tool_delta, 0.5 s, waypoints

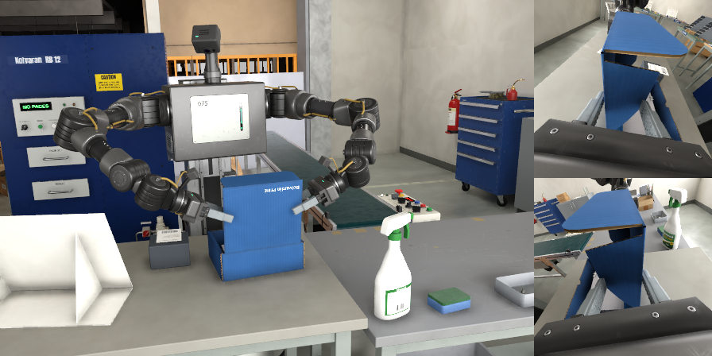R -129 392 1237, 84 42 34, 37 2 -93, 60. L 65 392 1296, -89 42 -18, -20 -2 98, 60. Base. Camera 626, -1 23 97, 100 3 0

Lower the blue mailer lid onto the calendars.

R496463512484499489499 L496537512516499510499 B500500500
